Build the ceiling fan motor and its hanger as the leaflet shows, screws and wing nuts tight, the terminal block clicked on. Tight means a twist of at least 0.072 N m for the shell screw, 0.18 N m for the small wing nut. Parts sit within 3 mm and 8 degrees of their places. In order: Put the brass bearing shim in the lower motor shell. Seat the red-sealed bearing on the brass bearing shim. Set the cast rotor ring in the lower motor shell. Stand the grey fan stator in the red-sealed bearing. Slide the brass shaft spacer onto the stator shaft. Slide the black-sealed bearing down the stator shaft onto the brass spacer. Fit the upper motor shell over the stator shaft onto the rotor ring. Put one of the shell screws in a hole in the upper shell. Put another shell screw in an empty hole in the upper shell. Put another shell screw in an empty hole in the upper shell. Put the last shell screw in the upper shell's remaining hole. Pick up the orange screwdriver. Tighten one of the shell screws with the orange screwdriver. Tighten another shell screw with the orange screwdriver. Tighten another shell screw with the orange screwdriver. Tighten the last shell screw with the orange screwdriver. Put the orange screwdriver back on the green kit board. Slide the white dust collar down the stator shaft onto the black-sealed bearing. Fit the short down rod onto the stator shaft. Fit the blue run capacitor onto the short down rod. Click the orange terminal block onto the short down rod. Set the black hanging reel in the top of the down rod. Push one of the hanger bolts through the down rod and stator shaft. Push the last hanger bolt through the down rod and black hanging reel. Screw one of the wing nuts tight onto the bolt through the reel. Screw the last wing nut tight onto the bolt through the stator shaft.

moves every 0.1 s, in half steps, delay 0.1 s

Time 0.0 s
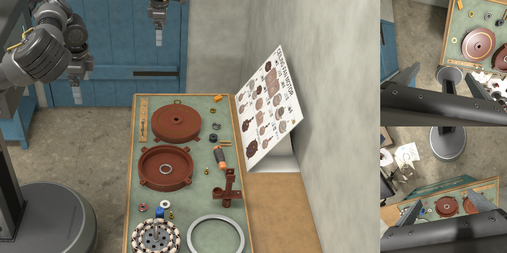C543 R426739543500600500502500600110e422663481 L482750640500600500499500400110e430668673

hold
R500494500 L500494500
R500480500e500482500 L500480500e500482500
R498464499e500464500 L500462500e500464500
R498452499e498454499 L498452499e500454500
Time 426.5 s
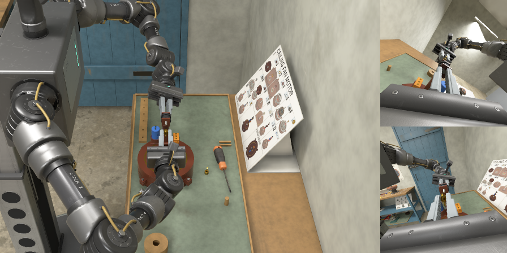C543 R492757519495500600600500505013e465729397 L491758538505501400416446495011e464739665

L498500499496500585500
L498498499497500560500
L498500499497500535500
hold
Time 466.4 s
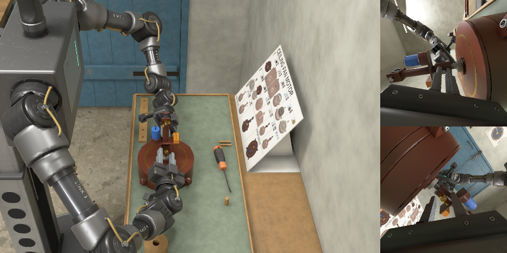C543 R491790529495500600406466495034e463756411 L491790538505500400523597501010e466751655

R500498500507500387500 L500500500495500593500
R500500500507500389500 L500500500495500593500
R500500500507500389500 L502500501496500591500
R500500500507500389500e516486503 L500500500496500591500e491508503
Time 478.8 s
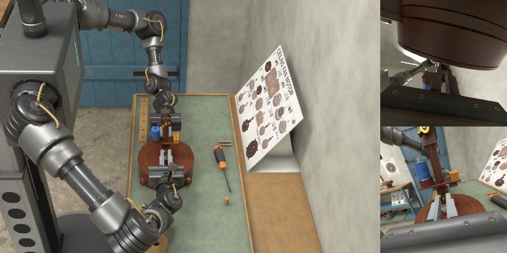C543 R491790529495500600600502505013e475745415 L491790538505500400600500505010e472746653

R500500500494500603500e491508495 L500502500
R500502500493500613500 L500504500
R500502500494500618500 L501506498
R500504500494500618500 L501508498502498501500e504500495
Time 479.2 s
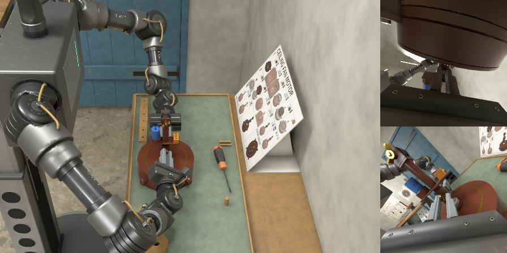C543 R491790529494500600570571504013e473747414 L491790538505499400600500505010e472746652

R500504500493500620500 Le504500495
R500506500492500622500
R500506500492500622500
R500506500490498621500e487512496
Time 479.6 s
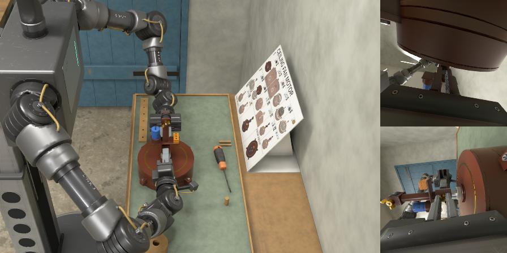C543 R491790529495499600490600501013e468751413 L491790538505499400600500505010e472746652

R500504500491498619500
R500504500491500619500
R500504500492500609500e488512498
R500504500493500592500
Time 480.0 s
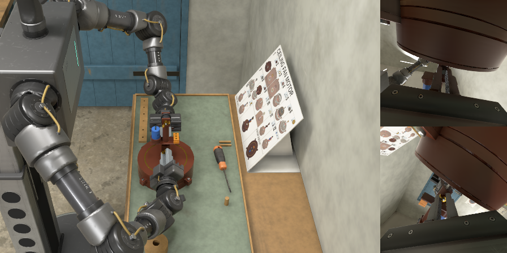C543 R491790529495500600418557496013e465754412 L491790538505499400600500505010e472746652

R500504500495500555500 L500508500
hold
R500504500499500504500
hold
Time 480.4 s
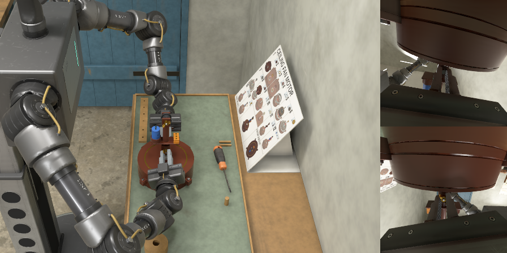C543 R491790529495500600404527495013e465754412 L491790538505499400600500505010e472746652

hold
hold
L502500501500500500500
hold
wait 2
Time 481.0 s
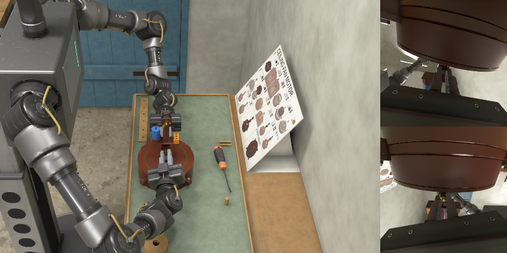C543 R491790529495500600404526496013e464755412 L491790538505499400600500505010e472746652

L500500500500500500530
hold
hold
hold
hold
